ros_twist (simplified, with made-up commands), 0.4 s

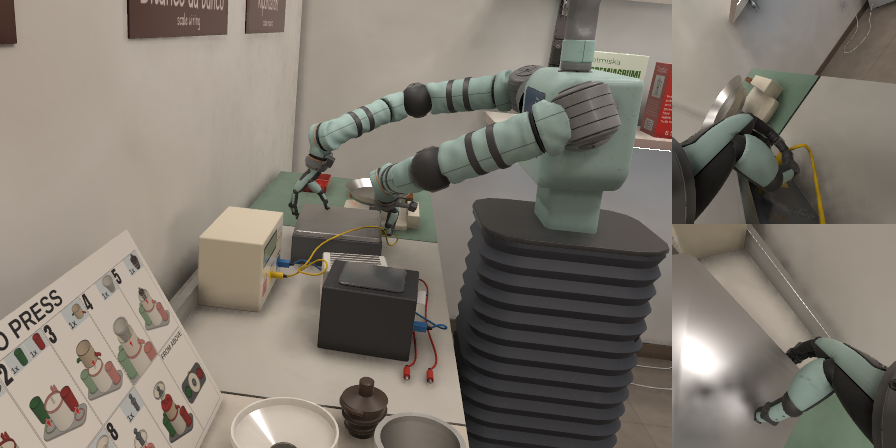R 571 -207 84, -40 -3 -91, 91 5 -41, 71, tips 13 0 105, 18 83 104, 4 84 105. L 360 -220 32, 4 -1 -100, 18 98 0, 0, tips 18 -34 89, 16 -47 92, 6 -38 53. Base. Camera 391 1365 574, 7 -95 -31, -99 -10 8

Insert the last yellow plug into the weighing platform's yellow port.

right_twist: {linear: {x: 0.005, y: 0.001, z: 0.000}, angular: {x: 0.00, y: 0.00, z: 0.00}}
right_gripper: {position: 0.069}
right_thumb: {thumb_x: 0.000, thumb_y: -0.009, thumb_z: 0.000}
right_index: {index_x: -0.001, index_y: 0.002, index_z: 0.002}
right_middle: {middle_x: 0.000, middle_y: 0.002, middle_z: 0.002}
left_twist: {linear: {x: -0.008, y: -0.006, z: 0.000}, angular: {x: 0.00, y: 0.01, z: -0.01}}
left_gripper: {position: 0.000}
left_thumb: {thumb_x: -0.001, thumb_y: 0.003, thumb_z: 0.002}
left_index: {index_x: -0.002, index_y: -0.006, index_z: 0.003}
left_middle: {middle_x: 0.000, middle_y: 0.001, middle_z: 0.003}
cmd_vel: {linear: {x: 0.000, y: 0.000}, angular: {z: 0.000}}
